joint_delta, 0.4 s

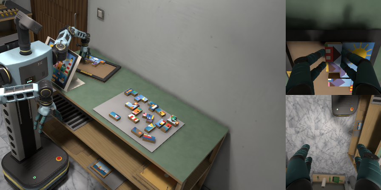R joints 113 48 -97 101 -73 97 144, 461 -191 290, 0 0 -100, 0 100 0, 112, tips 19 -66 131, 19 66 131, -19 66 131, -19 -66 131. L joints 78 132 -134 48 -42 61 -1, -165 720 50, 1 0 -100, -17 99 0, 35, tips 18 25 131, 19 -26 131, -19 -26 131, -19 25 131. Torso joints 699. Base. Camera 1325 -835 1301, -38 71 -59, 82 56 15

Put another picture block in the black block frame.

L508495496487500505496507t500503500i500497500m500497500r500504500 B500500500
